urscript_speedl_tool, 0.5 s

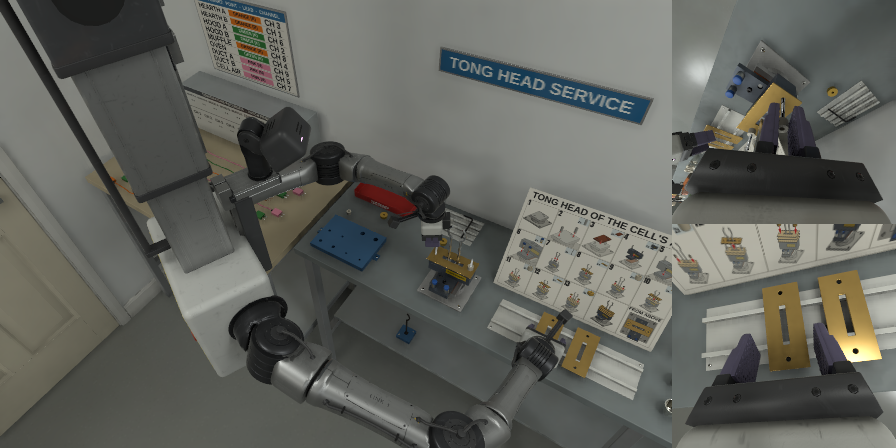R 437 1160 613, 44 64 62, 82 0 -58, 67. L 177 1038 861, 8 100 -1, 12 0 99, 15. Base. Camera 1215, -6 74 67, 100 8 0

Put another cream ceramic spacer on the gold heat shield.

speedl(in_tool([0.000, 0.000, 0.000, 0.00, 0.00, 0.00]), a=5) # right
rq_move(74) # right
speedl(in_tool([0.005, -0.001, 0.068, 0.00, 0.00, 0.00]), a=5) # left
rq_move(255) # left
set_base([0.000, 0.000, 0.000])
